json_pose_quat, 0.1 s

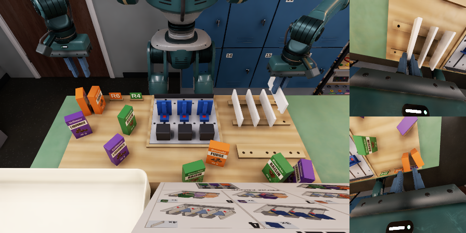R 400 -331 1044, -1 0 -100, 0 -100 0, 26. L 411 319 975, 0 0 -100, -1 -100 0, 7. Base. Camera 929 -23 1447, -65 -1 -76, 0 100 -1
{"right": {"position": [0.400, -0.331, 1.044], "rotation": [0.000, 1.000, -0.001, -0.003], "gripper": 0.026}, "left": {"position": [0.411, 0.319, 0.975], "rotation": [0.001, -1.000, 0.003, -0.001], "gripper": 0.007}, "base": [0.000, 0.000, 0.000]}

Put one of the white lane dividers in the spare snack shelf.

{"left": {"position": [0.414, 0.255, 0.981], "rotation": [0.001, -1.000, 0.003, 0.001], "gripper": 0.000}}
